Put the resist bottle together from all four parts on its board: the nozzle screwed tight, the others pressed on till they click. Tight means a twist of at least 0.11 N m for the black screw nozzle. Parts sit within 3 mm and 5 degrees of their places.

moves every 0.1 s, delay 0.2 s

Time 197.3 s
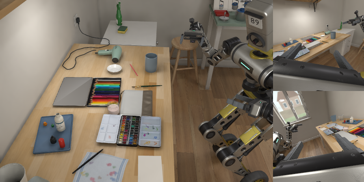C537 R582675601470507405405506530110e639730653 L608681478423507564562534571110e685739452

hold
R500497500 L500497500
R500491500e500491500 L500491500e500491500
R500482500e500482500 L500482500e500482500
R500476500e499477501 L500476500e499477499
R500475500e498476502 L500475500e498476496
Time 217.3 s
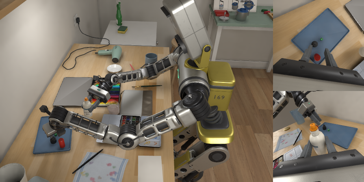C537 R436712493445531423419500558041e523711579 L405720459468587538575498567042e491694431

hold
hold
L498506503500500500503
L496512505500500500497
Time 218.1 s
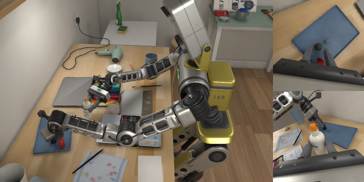C537 R436712493445531423419500558041e523711579 L402728460466588535572500570039e491693434

L497507503
L499502501500499501503
hold
L500501499500500500479
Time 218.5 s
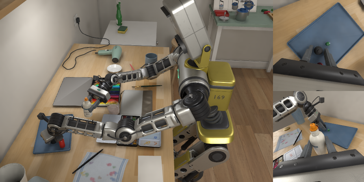C537 R436712493445531423419500558041e523711579 L400732462466587535572500570039e490691436

hold
L500499500
hold
L500500500500500500494
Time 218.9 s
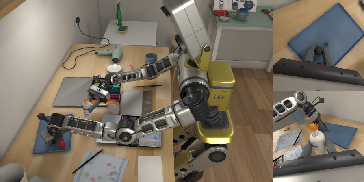C537 R436712493445531423419500558041e523711579 L400733462466587535571500570027e490692436

hold
hold
L503488503500501500500
L507475506499502500500
L515465513499505499500
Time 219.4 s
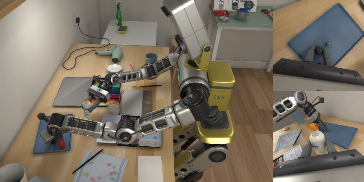C537 R436712493445531423419500558041e523711579 L400732462466587535571500570027e490692436

L522461520499508499500
L527461525500510499500e501502501
L530463528500511499500
L531465529500512499500
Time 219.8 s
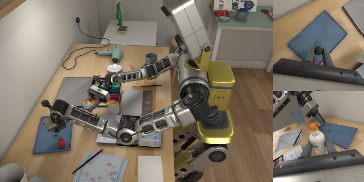C537 R436712493445531422419500558041e523711579 L407717468469588536577501564027e490693436

L533466530500513499500
L533467531500513499500
L534468532500513499500
L535470533501513500500
